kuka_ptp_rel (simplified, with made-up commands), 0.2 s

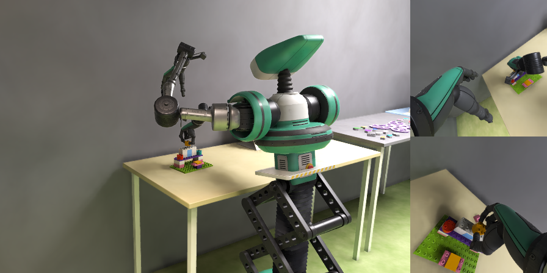R joints 87 0 -82 63 43 -71 60, 627 114 864, 1 -1 -100, 99 13 1, 16, tips 18 25 107, 19 67 108, 6 45 63, -10 42 56, -22 41 51. L joints 98 60 -45 110 76 -106 41, 489 263 1164, 0 0 -100, -100 0 0, 96, tips 15 12 123, 21 -106 124, 4 -106 125, -13 -107 122, -28 -104 102. Torso joints 202. Base. Camera -1095 1210 1428, 79 -56 -25, -57 -82 2

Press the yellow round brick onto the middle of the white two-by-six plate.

R: PTP_REL {A1 0.07, A2 -1.32, A3 -1.00, A4 -2.05, A5 -0.17, A6 -0.16, A7 0.29}
R: GRIP(0.4)
L: PTP_REL {A1 -0.09, A2 0.07, A3 0.00, A4 -0.01, A5 0.00, A6 0.09, A7 -0.05}
